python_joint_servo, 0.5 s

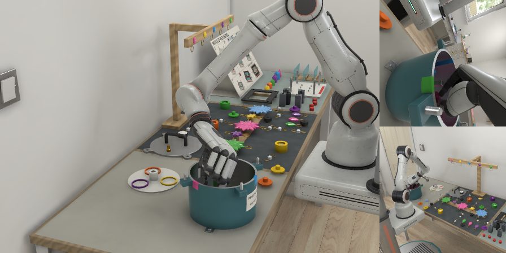R joints -27 24 113 25 86 152, 376 370 83, 6 55 -83, -98 17 4, 0, tips 22 50 176, 23 81 178, 9 63 95, -14 59 84, -30 58 76. Torso joints 460. Base. Camera -167 1509 790, 43 -82 -37, -89 -46 -3
arm.servo_j([-0.470, 0.411, 1.974, 0.442, 1.504, 2.652])
arm.gripper.move(0.000)
arm.move_thumb(0.022, 0.050, 0.176)
arm.move_index(0.023, 0.081, 0.178)
arm.move_middle(0.009, 0.063, 0.095)
arm.move_ring(-0.014, 0.059, 0.084)
arm.move_little(-0.030, 0.058, 0.076)
torso.move(0.460)
base.move(0.000, 0.000, 0.000)

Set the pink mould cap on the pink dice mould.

arm.servo_j([-0.470, 0.435, 1.982, 0.463, 1.475, 2.636])
arm.move_thumb(0.024, 0.054, 0.175)
arm.move_index(0.024, 0.077, 0.177)
arm.move_middle(0.009, 0.063, 0.094)
